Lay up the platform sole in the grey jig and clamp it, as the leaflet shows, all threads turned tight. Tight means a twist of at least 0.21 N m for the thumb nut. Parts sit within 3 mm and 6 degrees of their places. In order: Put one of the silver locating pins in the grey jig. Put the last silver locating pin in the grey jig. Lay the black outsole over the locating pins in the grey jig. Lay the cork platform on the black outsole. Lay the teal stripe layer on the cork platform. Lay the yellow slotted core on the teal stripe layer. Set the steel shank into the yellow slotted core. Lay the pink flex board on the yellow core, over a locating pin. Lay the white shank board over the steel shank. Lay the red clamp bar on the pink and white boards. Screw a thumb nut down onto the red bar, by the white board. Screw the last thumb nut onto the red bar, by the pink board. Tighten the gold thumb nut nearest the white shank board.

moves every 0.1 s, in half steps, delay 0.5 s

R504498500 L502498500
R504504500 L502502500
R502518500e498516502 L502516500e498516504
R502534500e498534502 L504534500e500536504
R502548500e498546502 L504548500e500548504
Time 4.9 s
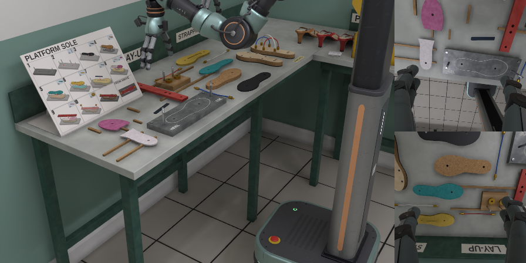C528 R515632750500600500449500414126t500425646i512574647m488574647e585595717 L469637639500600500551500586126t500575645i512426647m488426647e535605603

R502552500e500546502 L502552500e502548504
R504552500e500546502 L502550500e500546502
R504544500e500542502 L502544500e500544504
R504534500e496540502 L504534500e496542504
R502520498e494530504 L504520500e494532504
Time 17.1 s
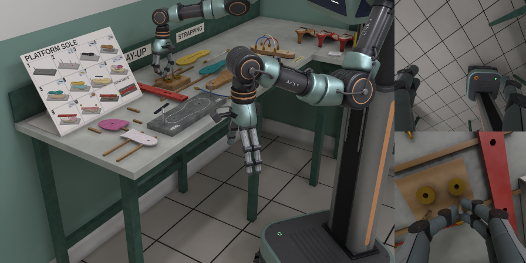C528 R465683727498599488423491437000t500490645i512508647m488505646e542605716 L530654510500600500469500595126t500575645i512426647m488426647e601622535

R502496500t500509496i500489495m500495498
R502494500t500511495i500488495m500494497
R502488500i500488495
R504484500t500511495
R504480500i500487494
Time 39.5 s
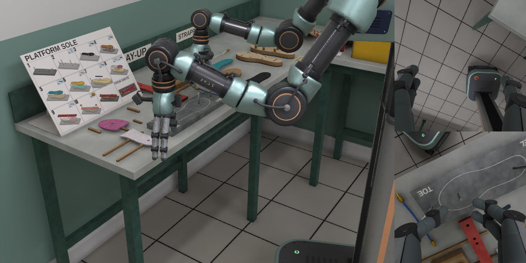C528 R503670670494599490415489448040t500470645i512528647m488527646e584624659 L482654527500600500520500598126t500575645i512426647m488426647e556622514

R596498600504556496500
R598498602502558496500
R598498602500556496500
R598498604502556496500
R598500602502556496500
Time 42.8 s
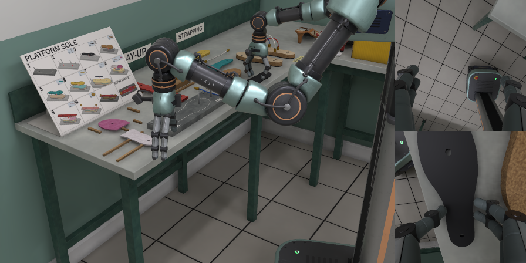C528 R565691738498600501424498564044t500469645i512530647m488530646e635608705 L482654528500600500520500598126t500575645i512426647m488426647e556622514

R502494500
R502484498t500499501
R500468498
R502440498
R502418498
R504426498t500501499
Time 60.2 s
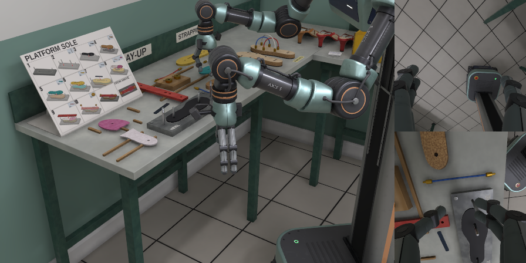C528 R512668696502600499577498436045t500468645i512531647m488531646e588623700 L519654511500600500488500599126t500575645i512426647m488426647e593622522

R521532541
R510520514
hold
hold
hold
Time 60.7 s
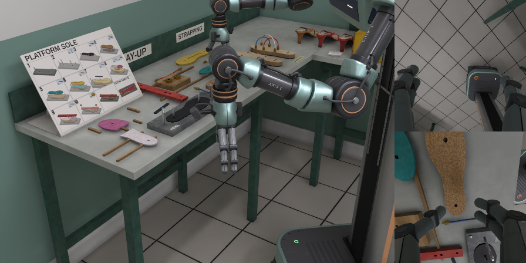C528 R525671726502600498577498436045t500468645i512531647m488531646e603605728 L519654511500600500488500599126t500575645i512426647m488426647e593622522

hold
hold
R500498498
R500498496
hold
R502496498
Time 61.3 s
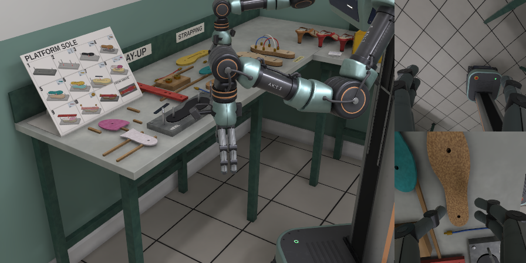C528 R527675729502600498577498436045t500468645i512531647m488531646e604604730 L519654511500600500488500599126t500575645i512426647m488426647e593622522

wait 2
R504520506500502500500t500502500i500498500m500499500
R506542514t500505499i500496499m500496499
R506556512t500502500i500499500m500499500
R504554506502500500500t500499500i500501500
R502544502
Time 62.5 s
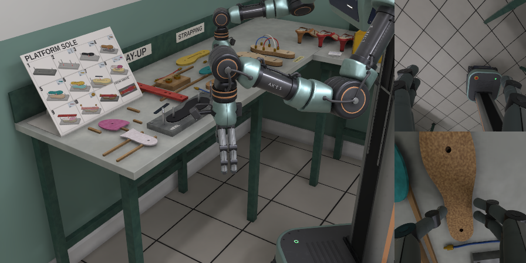C528 R527687731502600499576498435042t500470645i512529646m488529646e603609725 L519654511500600500488500599126t500575645i512426647m488426647e593622522

R504498500t500504500i500495500m500495500
R504498502m500495500
hold
Rt500504500i500496500m500501500
Ri500495500m500501500
Rt500504500i500501500
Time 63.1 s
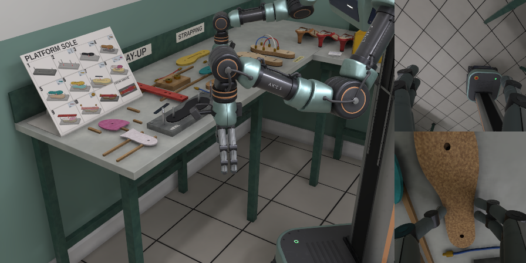C528 R527689731502600499576498435043t500469645i512530646m488530646e603612723 L519654511500600500488500599126t500575645i512426647m488426647e593622522

Rt500502500i500498500m500498500
Rt500508498i500493498m500492499
Rt500514495i500487496m500487497
Rt500516494i500485495m500486496
Ri500486496
R502498500
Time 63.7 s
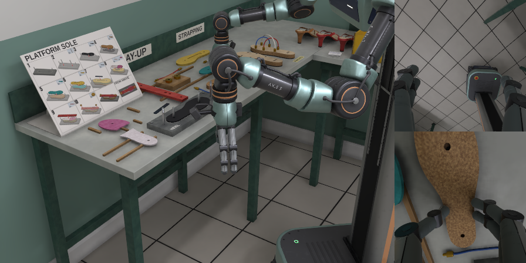C528 R527689732502600499576498435035t500475645i512526647m488527646e603611723 L519654511500600500488500599126t500575645i512426647m488426647e593622522

R502494500
R502484500
R500468498
R498438488
R491410474
R475396441
R462402409
R451424383
R445452375
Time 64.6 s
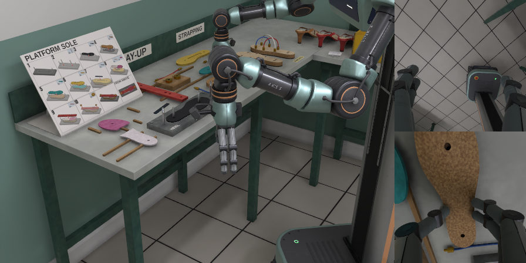C528 R527685732502600499576498435034t500474645i512526647m488526647e603610724 L519654511500600500488500599126t500575645i512426647m488426647e593622522

R441478369
R441492367
R445498369
R445496371
R445498373500502502500
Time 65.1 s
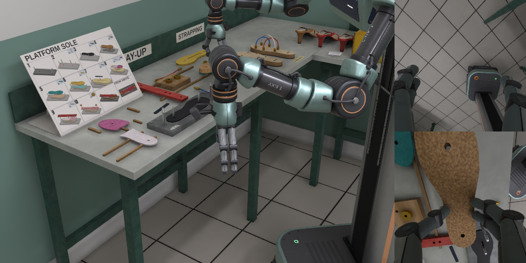C528 R518663712502600499576498435034t500474645i512526647m488526647e598610723 L519654511500600500488500599126t500575645i512426647m488426647e593622522

R445498373
R447498375
R449502383
R462520409
R475538439
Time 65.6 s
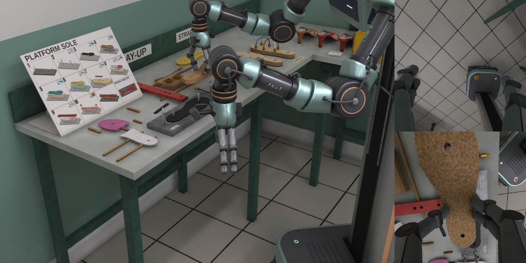C528 R503662678502600499576498435034t500474645i512526647m488526647e580624689 L519654511500600500488500599126t500575645i512426647m488426647e593622522

R491544476
R498536494
R502520502
R502506502
hold
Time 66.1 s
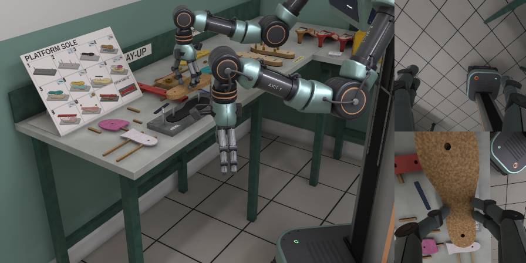C528 R491665649502600499576498435034t500474645i512526647m488526647e568620661 L519654511500600500488500599126t500575645i512426647m488426647e593622522

hold
hold
hold
R504498504
hold
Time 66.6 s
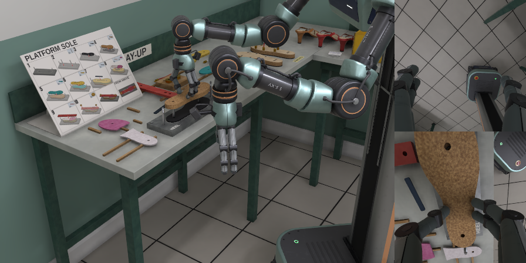C528 R490671647501600499576498435034t500474645i512526647m488526647e568620658 L519654511500600500488500599126t500575645i512426647m488426647e593622522

hold
hold
hold
R502500502500500498500
R502504502
R502506502
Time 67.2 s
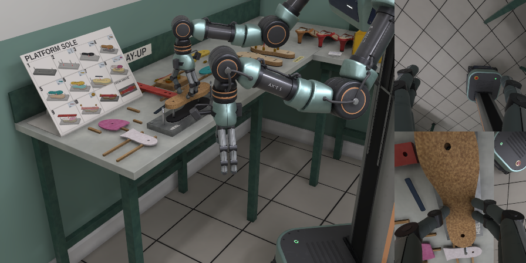C528 R490671648501600499576499435034t500474645i512526647m488526647e568620659 L519654511500600500488500599126t500575645i512426647m488426647e593622522

R502508500
R502508500
R502506500
hold
hold
hold
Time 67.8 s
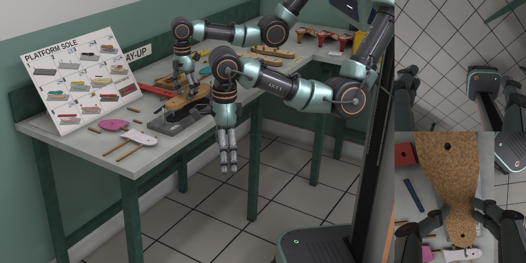C528 R490673648502600499576498435034t500474645i512526647m488526647e568620659 L519654511500600500488500599126t500575645i512426647m488426647e593622522

R502508500
R502520500
R502530500500500502500
R502534500
R502530500
R502520502
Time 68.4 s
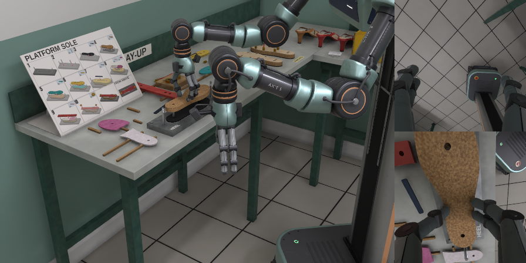C528 R490674648502600499576498435034t500474645i512526647m488526647e568620659 L519654511500600500488500599126t500575645i512426647m488426647e593622522

R502508502
hold
hold
hold
Rt500511496i500490497m500491497
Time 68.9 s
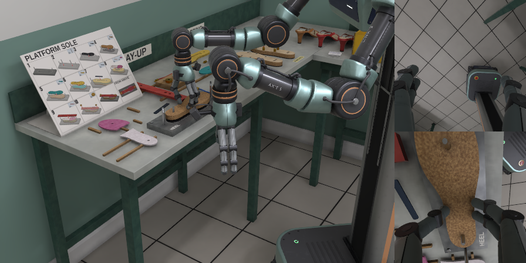C528 R490682648501600499576498435034t500474645i512526647m488526647e568620659 L519654511500600500488500599126t500575645i512426647m488426647e593622522

Rt500502499i500499499m500498499
Rt500495500i500504500m500504500
Rt500494500i500505500
Rt500493501i500505500m500505500
Rt500497500m500502500
Rt500499500i500501500
R502496500
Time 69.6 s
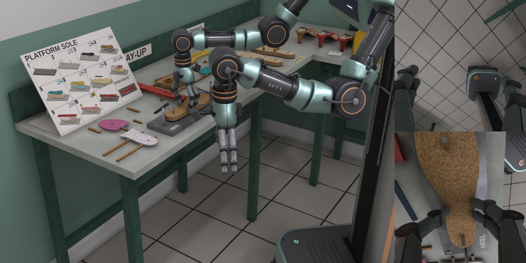C528 R490683648501600499576498435035t500474645i512525647m488526646e568620659 L519654511500600500488500599126t500575645i512426647m488426647e593622522

R502486500
R504472502
R506446508
R511424522
R521430553
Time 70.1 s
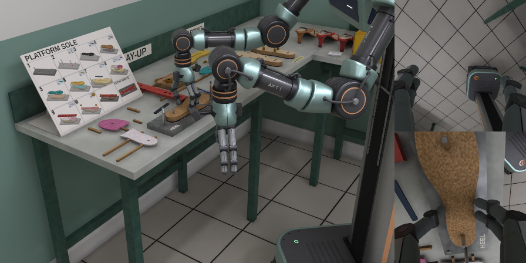C528 R490683648501600499576498435045t500468645i512530646m488531646e568620659 L519654511500600500488500599126t500575645i512426647m488426647e593622522

R532454585
R541478611500502498500
R547492621
R549498627500502500500
R549500627
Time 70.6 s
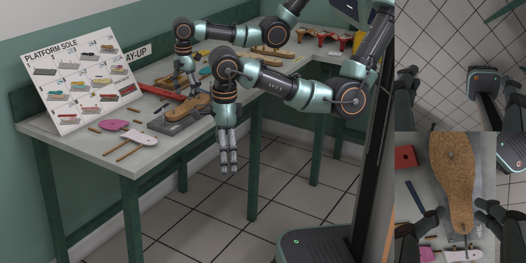C528 R491671650501600499576499435045t500468645i512530646m488531646e569621660 L519654511500600500488500599126t500575645i512426647m488426647e593622522

R549500629500502500500
R549498627
R549498627500502500500
R549498623500502500500
R549498623
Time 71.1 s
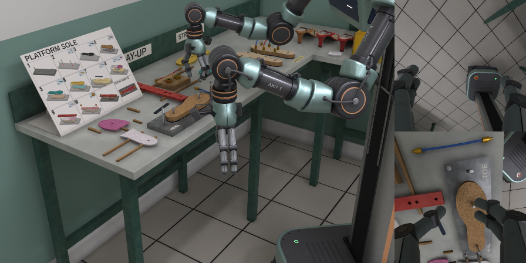C528 R501667679501600499575499434045t500468645i512530646m488531646e577624682 L519654511500600500488500599126t500575645i512426647m488426647e593622522

R549498625500502500500
R549498625
R549498627500502500500
R549498625500502500500
R547498621500502500500
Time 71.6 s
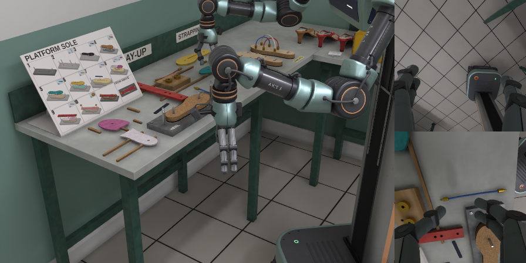C528 R513667712501600499574498433045t500468645i512530646m488531646e591616713 L519654511500600500488500599126t500575645i512426647m488426647e593622522

R545496617500502500500
R540496599
R528496565
R517498534
hold
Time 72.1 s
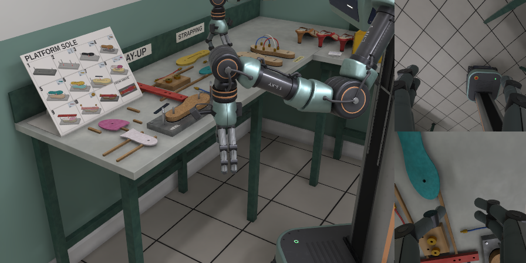C528 R525667745501600499573498432045t500468645i512530646m488531646e601596734 L519654511500600500488500599126t500575645i512426647m488426647e593622522

R504496502
hold
hold
hold
R504498496
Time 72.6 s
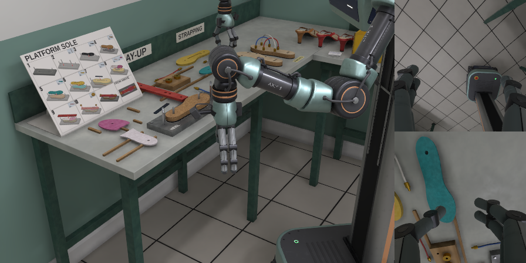C528 R531667764501600498572498431045t500468645i512530646m488531646e603586740 L519654511500600500488500599126t500575645i512426647m488426647e593622522

B498497502
B493486507
B486471513
B480458519
B476450523
B475449523
B478455520
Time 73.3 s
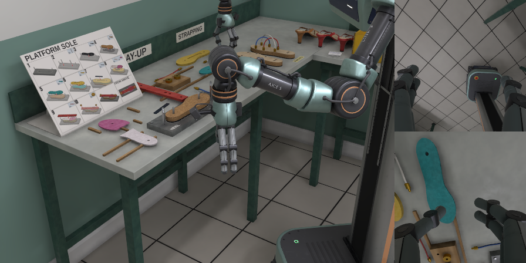C528 R531667764501600499572498431045t500468645i512530646m488531646e603586740 L519654511500600500488500599126t500575645i512426647m488426647e593622522

B485468515
B492483509
hold
hold
hold
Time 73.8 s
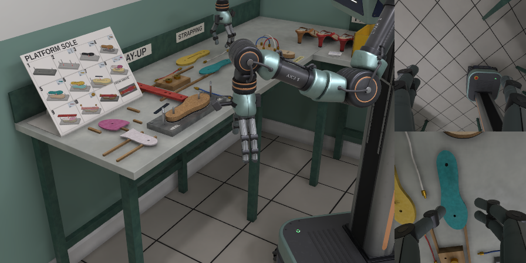C528 R529667778501600499577498436045t500468645i512530646m488531646e602586759 L533654526500600500482500598126t500575645i512426647m488426647e607622541

hold
hold
hold
hold
hold
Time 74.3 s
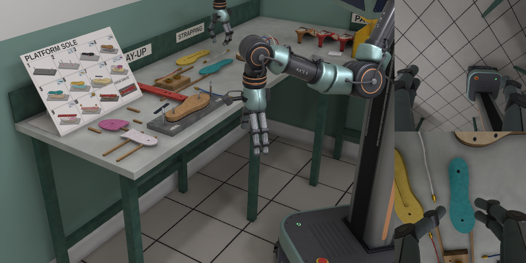C528 R527667783502600499579498438045t500468645i512530646m488531646e601586767 L538654531500600500479500598126t500575645i512426647m488426647e612622548

hold
R502496498
R504498500500502500500
R504498500500508500500t500504500i500497500m500497500
R502498498500520500500t500500501i500499500m500499500
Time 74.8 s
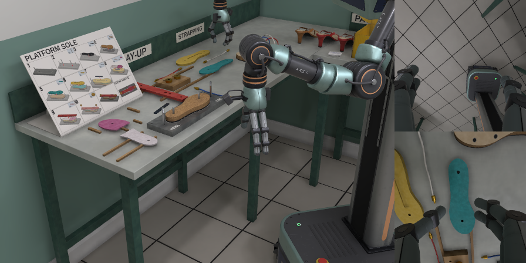C528 R527667784502600498579498438045t500468645i512530646m488531646e601586767 L539654532500600500479500598126t500575645i512426647m488426647e611622549

R502496498502544502500t500504500i500497500m500497500
R502496496502568502500t500499500i500501500m500501500
R502496498504588502500
R500496498504596502500
R500496498504600500500
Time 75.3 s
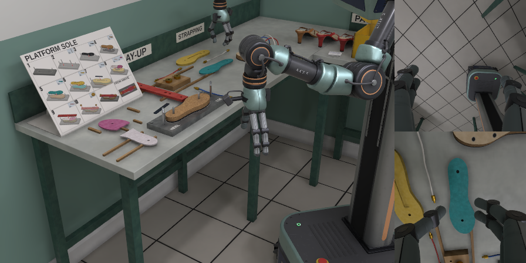C528 R527667784502600499577498436044t500469645i512530646m488530646e601586767 L539654531500600500479500598126t500575645i512426647m488426647e611622549

R500496498504602500500
R500498498504600500500
R500498498504600500500
R500498498502602498500
R502496498502600496500
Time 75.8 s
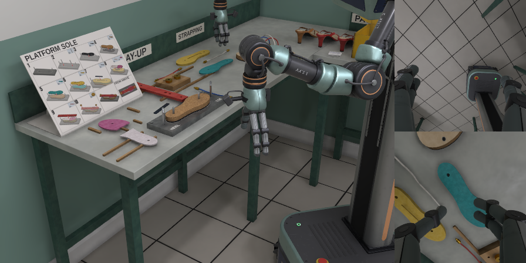C528 R527667784500600500528500404043t500469645i512530646m488530646e602585767 L539654531500600500479500598126t500575645i512426647m488426647e611622549

R500496498502598496500
R500498498502600498500
R500504498502602498500
R502512498502600496500
R500520500500600496500
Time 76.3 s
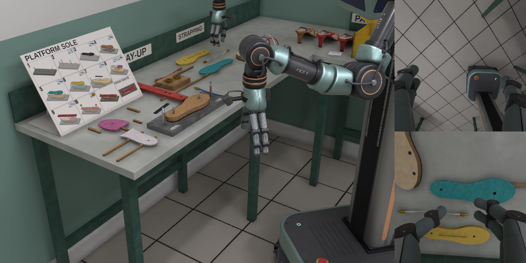C528 R526667784502600503442504419044t500469645i512530646m488530646e600588766 L539654531500600500479500598126t500575645i512426647m488426647e611622549

R500524500500600496500
R500526500500594498500
R502522498498578498500
R502516498498554498500
R502508498500530500500
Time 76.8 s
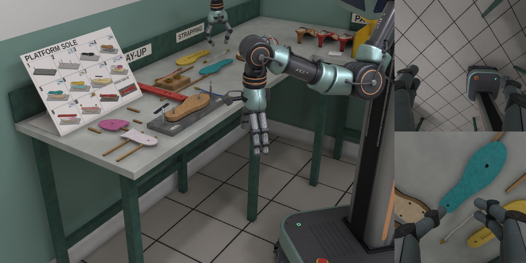C528 R526668784507600500401507492044t500469645i512530646m488530646e597593762 L539654531500600500479500598126t500575645i512426647m488426647e611622549

R502502498
hold
R502496498500500500500
hold
hold
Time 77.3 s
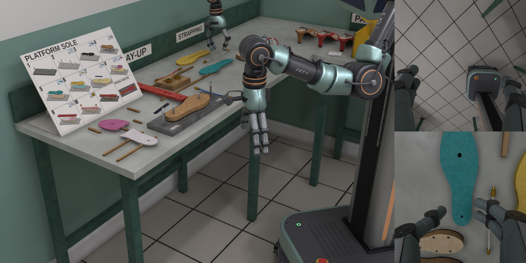C528 R525675784508599493421510561044t500469645i512530646m488530646e592597758 L539654531500600500479500598126t500575645i512426647m488426647e612622549

hold
hold
R504496498
hold
hold
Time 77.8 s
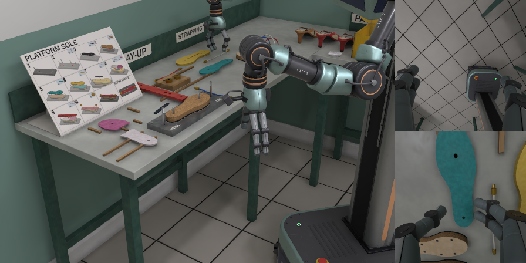C528 R525675783507599493425510565044t500469645i512530646m488530646e592597758 L539654531500600500479500598126t500575645i512426647m488426647e612622549

R502500498
R502512498
R502530498
R504548498
R502558498502502500500
R502548500
R502534498
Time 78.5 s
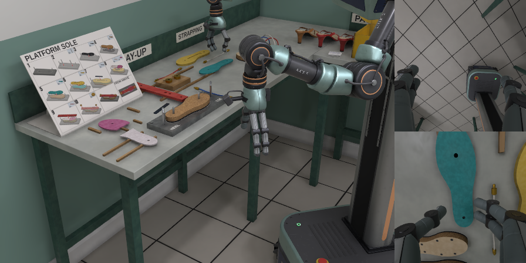C528 R525676783507599493425510565044t500469645i512530646m488530646e593597758 L539654531500600500479500598126t500575645i512426647m488426647e611622549

R502522500
R502518498
R502508500
hold
R504498498
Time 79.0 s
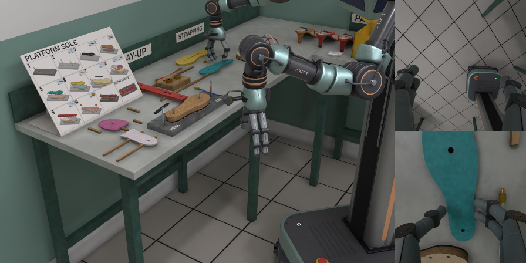C528 R525688783507599493425510566044t500469645i512530646m488530646e587602751 L538654531500600500479500598126t500575645i512426647m488426647e611622549

hold
hold
R502498498t500504500i500496500m500496500
Rt500505500i500495500m500495500
R502500498
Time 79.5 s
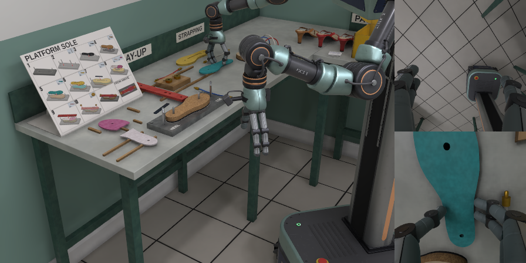C528 R525691784507600493425510565044t500469645i512530646m488530646e584603749 L539654531500600500479500598126t500575645i512426647m488426647e612622549

Rt500505500i500501500m500501500
Rt500503499i500498499m500498499
Rt500506498i500495499m500495499
hold
Rt500505499
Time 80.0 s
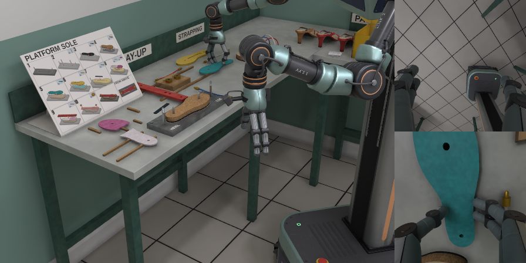C528 R525691784507600494425510566038t500472645i512528647m488528647e584603749 L539654531500600500479500598126t500575645i512426647m488426647e612622549

hold
hold
R504498500
hold
hold
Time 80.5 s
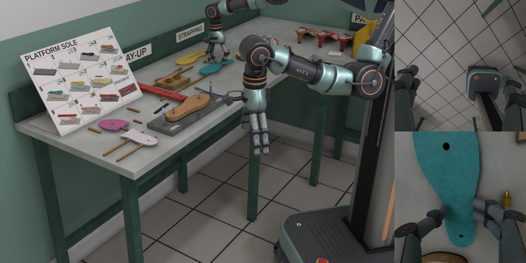C528 R525692783507600494425510566037t500473645i512527646m488527646e584603749 L539654531500600500479500598126t500575645i512426647m488426647e612622549

Rt500507498i500496499
R504500500t500507498i500496499m500496499
Rt500508498i500495499
Rt500509498m500495499
Ri500494499m500494499
R502500498t500510497m500493498
Rt500511497i500493498
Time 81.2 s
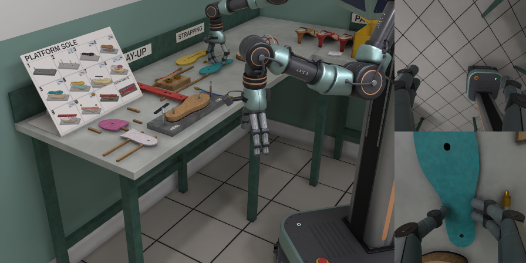C528 R525691783507600493425510566035t500473645i512525646m488525646e584603749 L539654531500600500479500598126t500575645i512426647m488426647e612622549

Rt500512496i500492498m500492498
hold
Rt500514496i500491498m500491498
R502498498t500515495i500490497m500490497
R502488500
R502472498500498502500t500516495i500488497m500488497
R500440492500492502500
R496412480500482500500
R485400450500458500500
R476406417500434502500
